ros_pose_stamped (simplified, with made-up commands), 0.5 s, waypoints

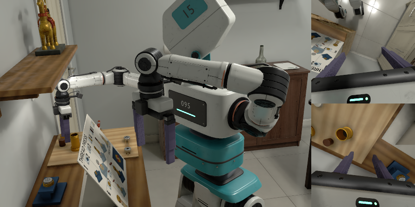R 411 -573 134, 7 -1 -100, 17 99 1, 67. L 411 159 359, 0 0 -100, 0 100 0, 128. Base. Camera 892 840 810, -55 -76 -35, -80 60 -6
right_pose: {position: {x: 0.4105, y: -0.5734, z: 0.1341}, orientation: {x: 0.084, y: 0.996, z: 0.000, w: 0.037}}
right_gripper: {position: 0.0665}
left_pose: {position: {x: 0.4110, y: 0.1593, z: 0.3586}, orientation: {x: 0.001, y: -1.000, z: 0.001, w: 0.000}}
left_gripper: {position: 0.1280}
base: {forward: 0.0000, left: 0.0000, turn_left: 0.000}

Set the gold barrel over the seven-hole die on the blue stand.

right_pose: {position: {x: 0.3414, y: -0.6465, z: 0.1344}, orientation: {x: 0.177, y: 0.984, z: 0.001, w: 0.003}}
left_pose: {position: {x: 0.4108, y: 0.1592, z: 0.3588}, orientation: {x: 0.001, y: -1.000, z: 0.001, w: 0.000}}
base: {forward: -0.0002, left: 0.0000, turn_left: 0.000}
